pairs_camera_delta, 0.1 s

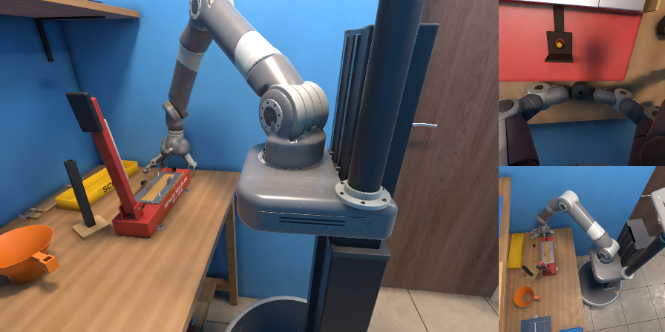R -312 35 1103, -11 89 44, -99 -16 7, 32, tips 0 -30 158, 30 120 161, 0 26 160, -30 119 162. Base. Camera 511, -1 -90 -43

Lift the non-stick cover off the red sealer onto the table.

position x=+0 y=-27 z=-16 rotation rx=+0.0 ry=-0.9 rz=-0.4 grip=+1 thumb thumb_x=+0 thumb_y=+0 thumb_z=+0 index index_x=+0 index_y=+4 index_z=-4 middle middle_x=+0 middle_y=+0 middle_z=+0 ring ring_x=+0 ring_y=+6 ring_z=-5 | base forward=+0 left=+0 turn_left=+0.0
